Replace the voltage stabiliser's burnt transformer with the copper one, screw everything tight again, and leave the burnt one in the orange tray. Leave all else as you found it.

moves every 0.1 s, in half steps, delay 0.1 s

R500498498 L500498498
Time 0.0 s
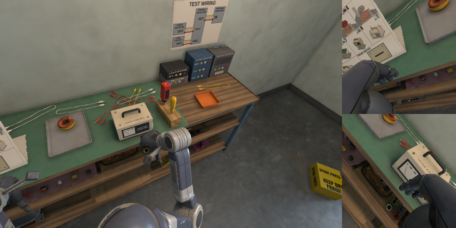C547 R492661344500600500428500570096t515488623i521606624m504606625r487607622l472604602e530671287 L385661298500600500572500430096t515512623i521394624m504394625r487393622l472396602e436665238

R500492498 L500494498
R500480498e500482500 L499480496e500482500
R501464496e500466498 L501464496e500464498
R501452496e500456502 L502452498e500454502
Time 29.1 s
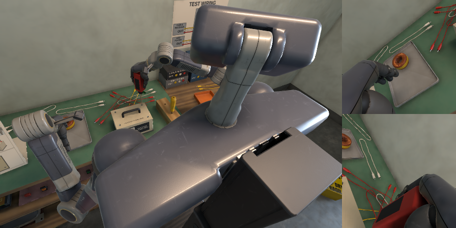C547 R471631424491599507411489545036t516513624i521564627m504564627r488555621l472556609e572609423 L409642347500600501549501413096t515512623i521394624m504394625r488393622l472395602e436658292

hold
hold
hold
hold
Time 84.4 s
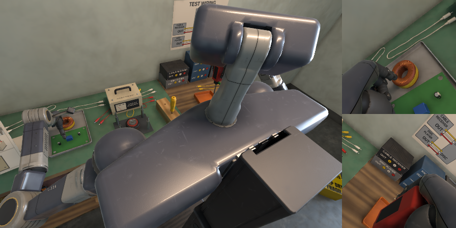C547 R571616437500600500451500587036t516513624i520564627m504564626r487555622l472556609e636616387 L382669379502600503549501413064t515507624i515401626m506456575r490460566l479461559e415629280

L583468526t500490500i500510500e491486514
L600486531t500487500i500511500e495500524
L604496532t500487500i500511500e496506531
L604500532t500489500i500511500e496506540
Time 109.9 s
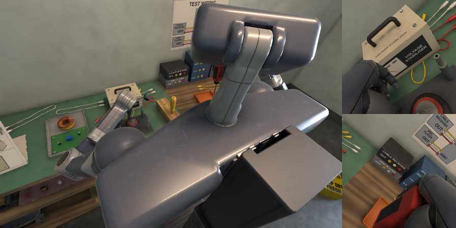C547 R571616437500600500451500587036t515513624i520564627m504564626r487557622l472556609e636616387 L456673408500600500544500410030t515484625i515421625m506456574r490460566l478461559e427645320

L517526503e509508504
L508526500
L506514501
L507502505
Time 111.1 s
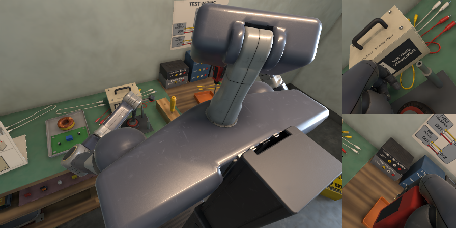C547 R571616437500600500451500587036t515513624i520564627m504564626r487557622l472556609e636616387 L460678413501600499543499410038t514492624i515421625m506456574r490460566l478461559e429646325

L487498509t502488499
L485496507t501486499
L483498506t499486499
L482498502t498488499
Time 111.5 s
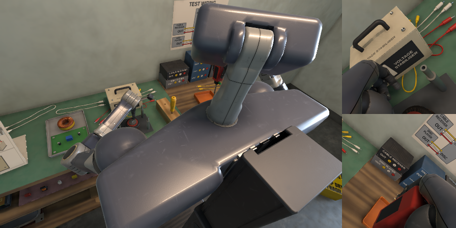C547 R572617438500600500451500587036t515513624i520564627m504564626r487557622l472556609e636616387 L458678415501600500543500410029t518483624i515421625m506456574r490460566l478461559e429645325

L481498498t497493500
L482498493t496497500
L486498491t496501501
L491500487t499506501
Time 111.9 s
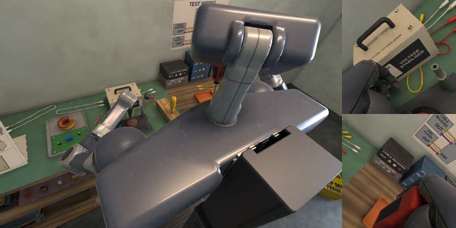C547 R571616437500600500451500587036t515513624i520564627m504564626r487557622l472556609e636616387 L455678415500600500544500410023t515476624i515421625m506456574r490460566l478461559e428645324

L493500485t500507501e492498489
L494498483t501506500
L497498484
L501500484
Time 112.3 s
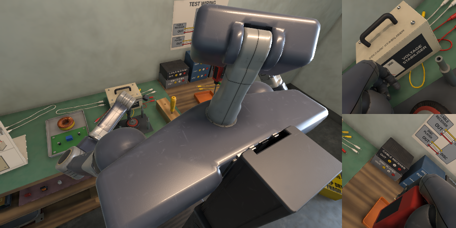C547 R571616437500600500451500587036t515513624i520564627m504564626r487557622l472556609e636616387 L454678412500600500543500410030t515484624i515421625m506456574r490460566l478461559e427645321

L503500483
L505498487
L508498488
L508500488
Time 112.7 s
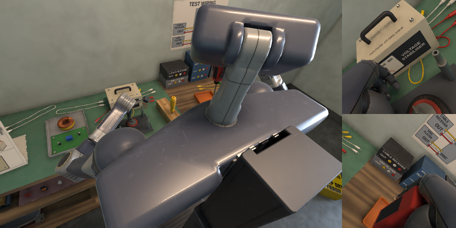C547 R571616437500600500451500587036t515513624i520564627m504564626r487557622l472556609e636616387 L454678410500600500543500410031t515484624i515421625m506456574r490460566l478461559e427646319

L510500490
L511498494
L511498496
L512498498
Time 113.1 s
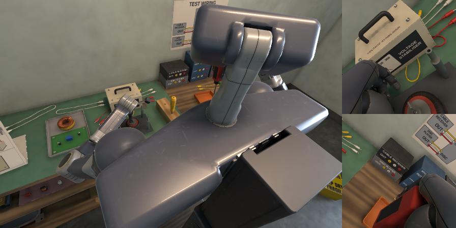C547 R571616437500600500451500587036t515513624i520564627m504564626r487557622l472556609e636616387 L457678408500600500544500410031t515484624i515421625m506456574r490460566l478461559e428647319

L514500499
L513500502
L511498504
L511498506
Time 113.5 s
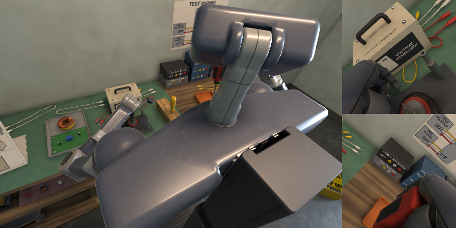C547 R571616437500600500451500587036t515513624i520564627m504564626r487557622l472556609e636616387 L459678409500600500543500410030t512484624i515421625m506456574r490460566l478461559e429647320

L510500510t505501501
L508498511t506500501
Lt508499501
Lt509497500
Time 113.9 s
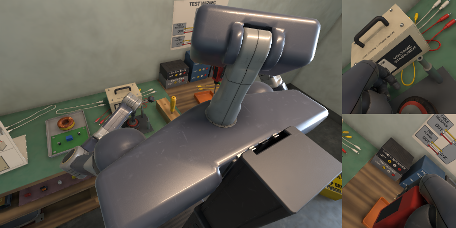C547 R571616437500600500451500587036t515513624i520564627m504564626r487557622l472556609e636616387 L460678410500600500543500410035t511488625i515421625m506456574r490460566l478461559e429647323

Lt509495500
Lt508494500
Lt506494500
Lt505493499
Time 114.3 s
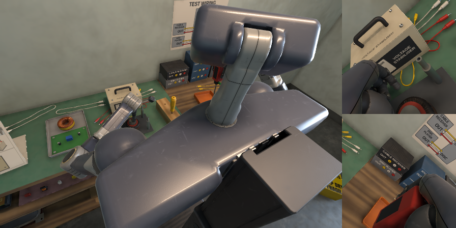C547 R571616437500600500451500587036t515513624i520564627m504564626r487557622l472556609e636616387 L461678411500600500543500410034t517487625i515421625m506456574r490460566l478461559e429647323

hold
Lt503494499
Rt504536490r499501501 Lt501494500
hold
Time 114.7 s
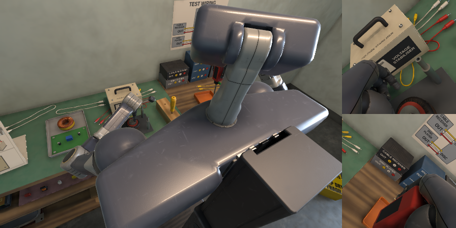C547 R571616437500600500451500587036t515513624i520564627m504564626r487557622l472556609e636616387 L461678411500600500543500410032t518485624i515421625m506456574r490460566l478461559e429647323

Rt501536491r501498499 Lt500494500
L497496496t499495500
L498490490
Rt504536490r499500501 L493482487
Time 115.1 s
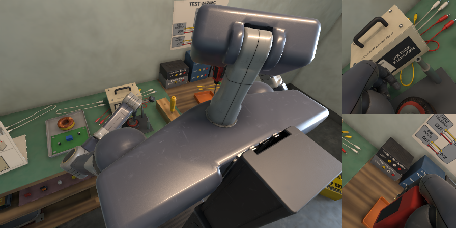C547 R571616438500600500451500587036t515513624i520564627m504564626r487556622l472556609e636616387 L461677410500600500543500410029t518483625i515421625m506456574r490460566l478461559e429647323

L485472489t498497499e487484496
L475474489t498501500
Rt501536491m501488495r501498499 L469484488t498504500
L474494491
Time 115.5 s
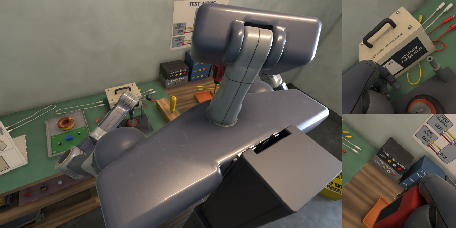C547 R571616437500600500451500587036t516513624i520564627m504564626r487556623l472556609e636616387 L456673408500600500543500410028t515482624i515421625m506456574r490460566l478461559e427645320

L487498495
Rt504536490r500501500
hold
hold
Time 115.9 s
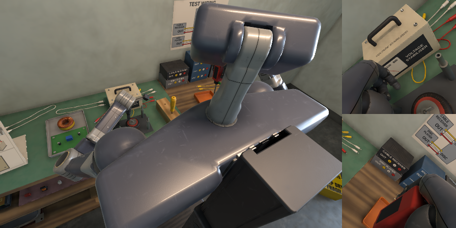C547 R571616437500600500451500587036t515513624i520564627m504564627r487556622l472556609e636616387 L455672408500600500543500410030t515484624i515421625m506456574r490460566l478461559e426645319

L516506501
L529516504
L523524502
L510526500
